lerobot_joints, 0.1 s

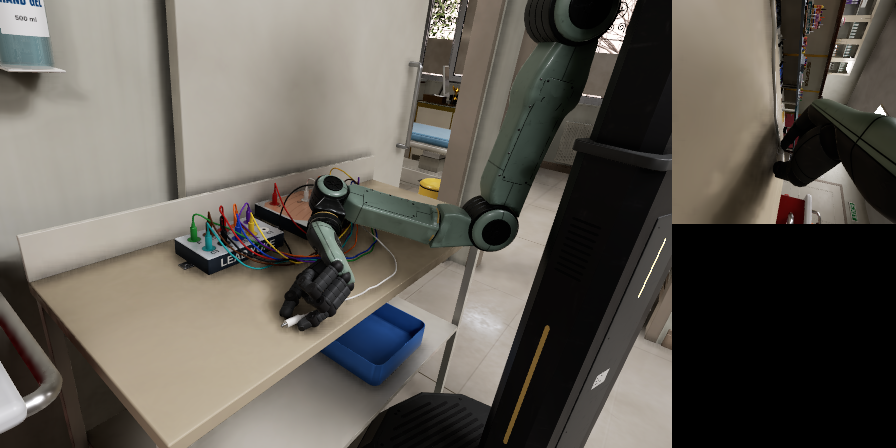R joints -59 1 101 66 -91 -141, 108 477 13, -22 80 -57, -98 -20 9, 10, tips 16 36 148, 21 78 150, 8 52 90, -13 48 79. Torso joints 608. Base. Camera -378 748 424, 76 -51 -40, -52 -85 9
{"j1.pos": -59.3, "j2.pos": 0.8, "j3.pos": 100.7, "j4.pos": 66.3, "j5.pos": -91.4, "j6.pos": -141.2, "grip.pos": 9, "thumb_x.pos": 15.8, "thumb_y.pos": 35.7, "thumb_z.pos": 148.2, "index_x.pos": 20.5, "index_y.pos": 77.6, "index_z.pos": 150.1, "middle_x.pos": 7.7, "middle_y.pos": 52.4, "middle_z.pos": 89.6, "ring_x.pos": -13.3, "ring_y.pos": 48.4, "ring_z.pos": 79.5, "t1.pos": 608.3, "forward.pos": 0.0, "left.pos": 0.0, "turn_left.pos": 0.0}

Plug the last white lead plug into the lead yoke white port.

{"j1.pos": -59.5, "j2.pos": 0.8, "j3.pos": 100.4, "j4.pos": 66.3, "j5.pos": -91.4, "j6.pos": -141.0, "grip.pos": 4, "thumb_x.pos": 19.8, "thumb_y.pos": 39.7, "thumb_z.pos": 148.2, "index_x.pos": 20.5, "index_y.pos": 72.7, "index_z.pos": 150.1, "middle_x.pos": 7.7, "middle_y.pos": 52.3, "middle_z.pos": 89.6, "ring_x.pos": -13.1, "ring_y.pos": 48.4, "ring_z.pos": 79.2, "t1.pos": 608.0, "forward.pos": 0.2, "left.pos": 0.0, "turn_left.pos": 0.0}
